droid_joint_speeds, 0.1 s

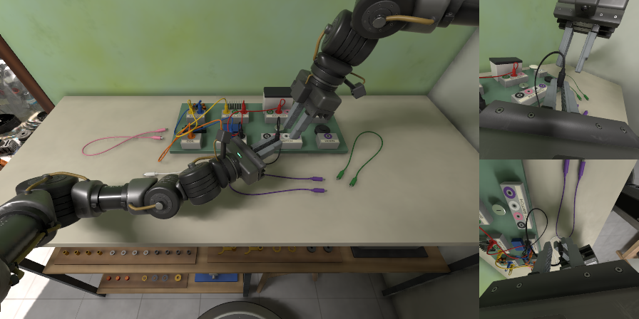R joints 112 27 -105 98 -64 30 63, 527 -123 173, -9 33 -94, -97 -25 1, 29. L joints 54 25 -89 117 22 -30 -132, 516 -85 136, 58 -82 0, -82 -58 0, 11. Torso joints 645. Base. Camera 127 0 537, 64 0 -77, 0 -100 0

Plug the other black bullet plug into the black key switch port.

[0.01, -0.29, -0.24, -0.29, 0.11, 0.40, -1.04, 0.74, 0.01, -0.01, 0.00, -0.01, -0.01, -0.01, 0.01, 1.00, -0.003, 0.000, 0.000, 0.00]
